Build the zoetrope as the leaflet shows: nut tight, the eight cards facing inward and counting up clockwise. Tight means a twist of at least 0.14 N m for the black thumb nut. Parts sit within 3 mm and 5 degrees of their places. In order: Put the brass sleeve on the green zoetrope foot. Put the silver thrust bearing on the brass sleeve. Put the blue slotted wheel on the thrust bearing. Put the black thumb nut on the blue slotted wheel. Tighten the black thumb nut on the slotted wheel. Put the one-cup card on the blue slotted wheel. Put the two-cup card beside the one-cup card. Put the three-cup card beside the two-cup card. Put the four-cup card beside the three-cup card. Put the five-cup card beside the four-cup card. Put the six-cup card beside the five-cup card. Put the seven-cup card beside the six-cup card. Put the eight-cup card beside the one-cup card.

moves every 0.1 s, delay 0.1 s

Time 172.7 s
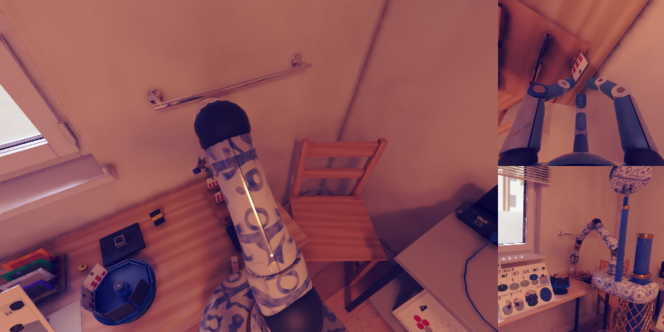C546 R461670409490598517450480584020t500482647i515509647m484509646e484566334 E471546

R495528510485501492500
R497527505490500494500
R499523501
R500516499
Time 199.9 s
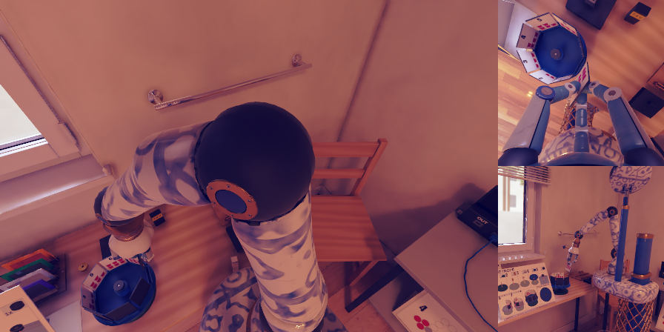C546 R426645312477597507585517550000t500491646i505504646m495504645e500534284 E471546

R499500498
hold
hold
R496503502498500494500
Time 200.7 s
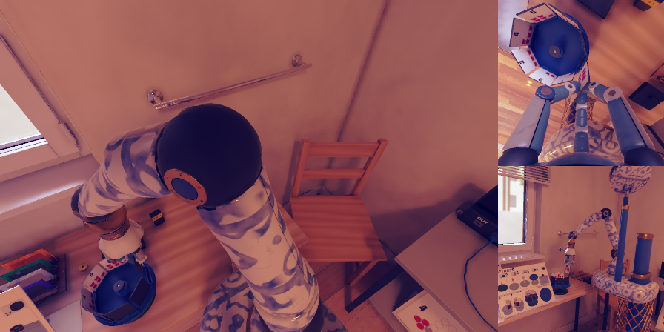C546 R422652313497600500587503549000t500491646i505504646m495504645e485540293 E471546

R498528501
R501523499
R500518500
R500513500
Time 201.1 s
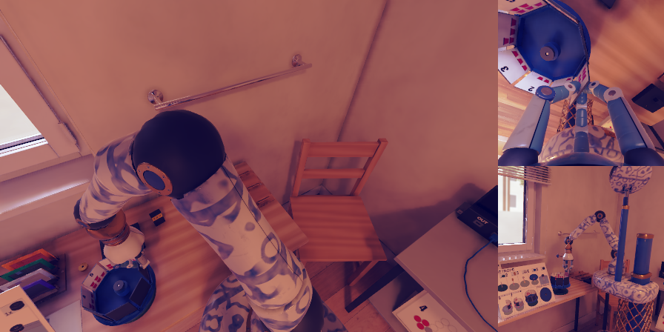C546 R422663313499600498587502550000t500491646i505504646m495504645e479544297 E471546

R500508500
hold
hold
hold
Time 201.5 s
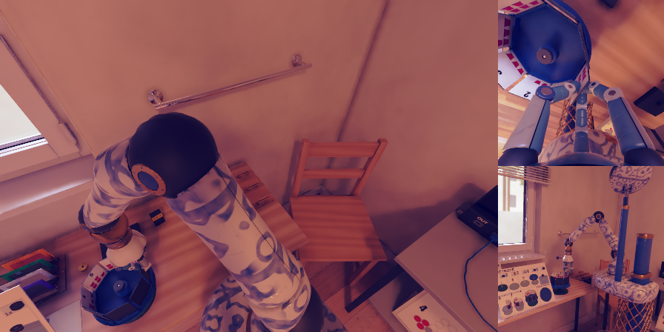C546 R421665313499600498587502550000t500491646i505504646m495504645e478545297 E471546

R500500500
R500502500
R500503500
R500504500
R500505500
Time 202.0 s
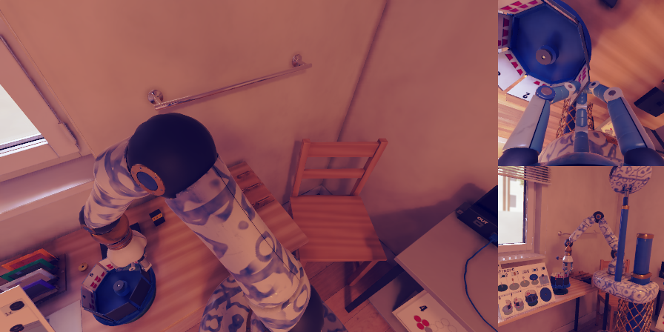C546 R421666313499600498587502550000t500491646i505504646m495504645e477546298 E471546

R500506500
R500506500
R500505500
R500505500
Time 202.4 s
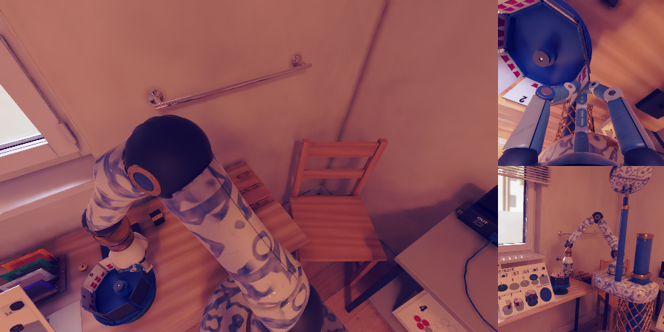C546 R421669313499600498587502550000t500491646i505504646m495504645e475547298 E471546

R500505500
R500505500
R500504500
hold
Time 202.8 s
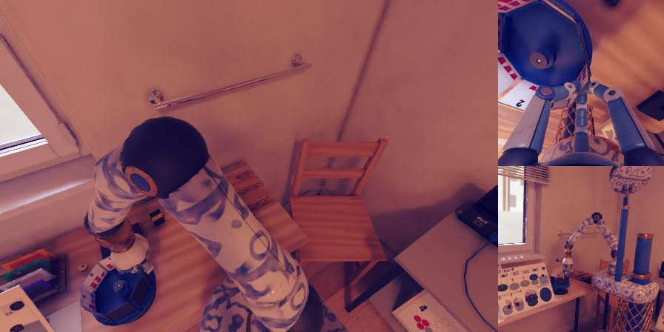C546 R421671313499600498587502550000t500491646i505504646m495504645e474548299 E471546

R500500500
hold
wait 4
R501500500500499500500t500517490i480487484m520487485
Rt500507496i491494494m509494494
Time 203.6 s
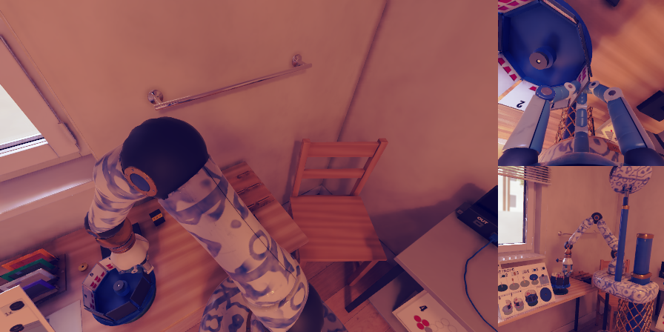C546 R421671313499600498587502550000t500491646i505504646m495504645e474548299 E471546

Rt500499500i501500500m500501500
Rt500499500i501501500m499501500
R500500500500501500500t500499500i501501500m499501500
R500499500t500499499i501501499m498500499
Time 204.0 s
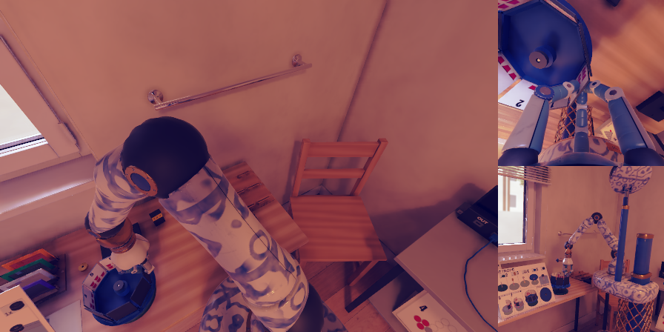C546 R421671313499600498586502550003t500489646i507506646m493506646e474548299 E471546

R500492500t500496500i504502500m496501500
R500483500501499500500t500489500i510505500m490504501
R500473500502494503500t500484500i515507500m486507501
R501465499503487505500t500482500i517509500m483509501
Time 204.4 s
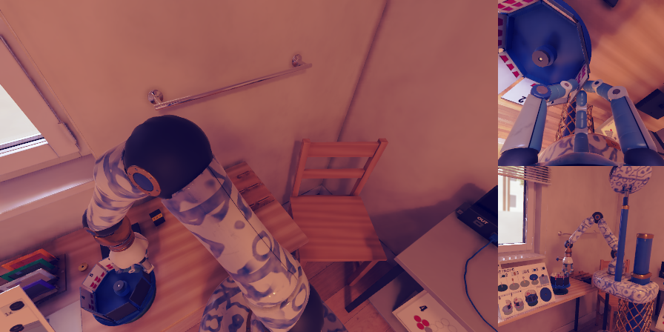C546 R421666313498600499586502551017t500481646i513509646m487508646e479544296 E471546

R503462499506479509500t500483501i517509501m483510501
R504463498509472512500
R505465497511469512500t500495500m493504500
R504467497512467510500i503502500
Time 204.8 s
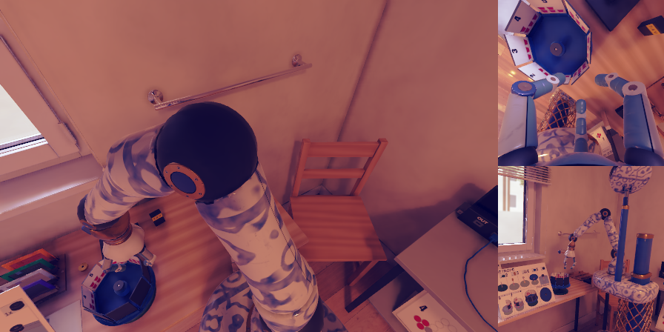C546 R422650313482598507563506578056t500462647i531518647m469518647e495536287 E471546

R502467498511466506500
R502467498510465501500
R502470494509465498500i501500500
R503474488508465496500
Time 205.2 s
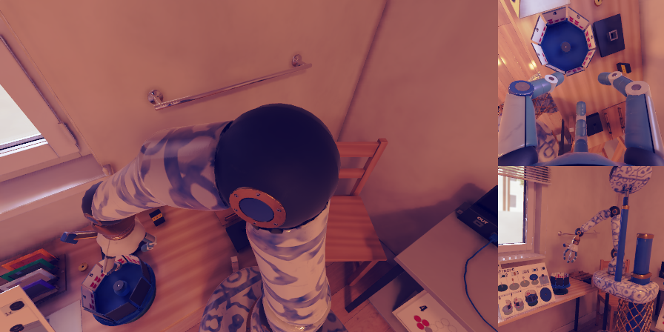C546 R423635311471595511515494599059t500462647i532519647m468519647e507532279 E471546

R505484482507468496500
R507494478507471497500
R507499478506476498500
R507500480505481498500
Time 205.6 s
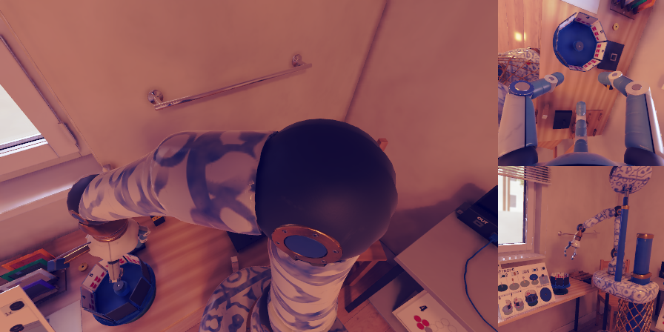C546 R426629303471595508469482594059t500462647i533519647m468519647e512532273 E471546

R505500485503487499500
R503500490502492499500
R501500495
hold
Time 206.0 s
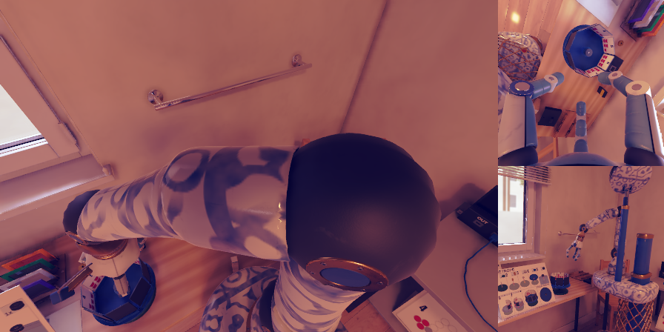C546 R427629297471595508453478586059t500462647i533519647m468519647e515532271 E471546

hold
hold
hold
hold
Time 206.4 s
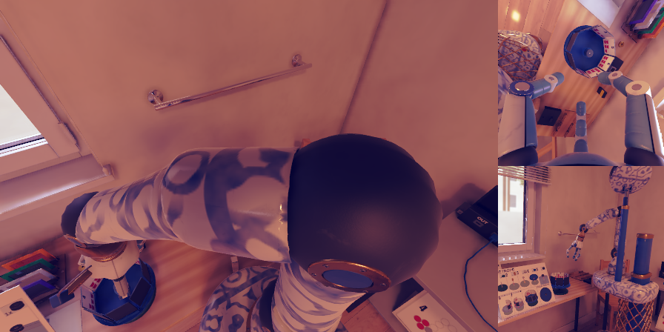C546 R427629297471595508453479586059t500462647i533519647m468519647e515532271 E471546

hold
hold
hold
hold
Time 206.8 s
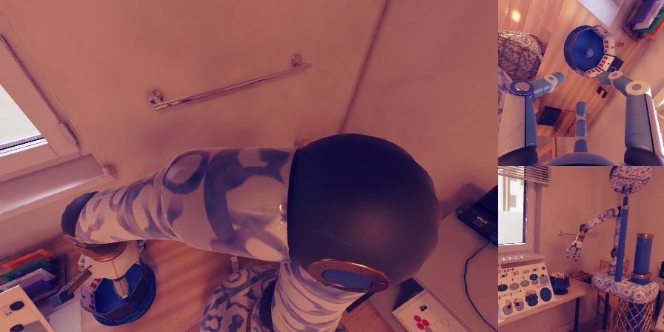C546 R427629297471595508453479586059t500462647i533519647m468519647e515532271 E471546

done
